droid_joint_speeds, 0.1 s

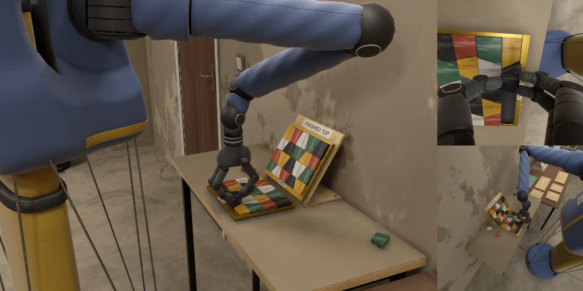R joints 84 41 -123 133 -64 -28 17, 438 -195 47, 0 1 -100, -94 34 0, 29, tips 0 -27 160, 15 25 160, -15 25 160. Torso joints 842. Base. Camera -412 -1162 669, 60 73 -33, 76 -64 -4

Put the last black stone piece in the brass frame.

[-0.01, 0.01, 0.00, 0.00, 0.01, -0.01, -0.02, 0.91, 0.000, 0.000, 0.000, 0.000, 0.000, 0.000, 0.000, 0.000, 0.000, 0.000, 0.000, 0.000, 0.00]
